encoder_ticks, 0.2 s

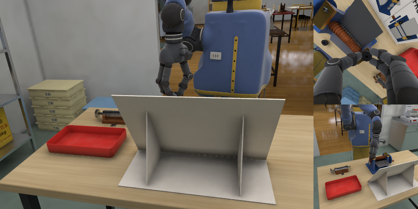R joints 147 6 -146 100 -35 48 -149, 768 -39 175, 0 0 -100, 85 -53 0, 20, tips 0 -22 176, 15 20 178, -15 21 178. Torso joints 448. Camera 1589 312 492, -82 -43 -38, -44 89 -7
3720,2120,383,3187,1650,2595,353,20,0,-22,176,15,20,178,-15,21,178,448

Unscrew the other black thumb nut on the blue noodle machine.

3704,2137,415,3182,1599,2586,380,23,0,-24,176,15,22,178,-15,23,178,450
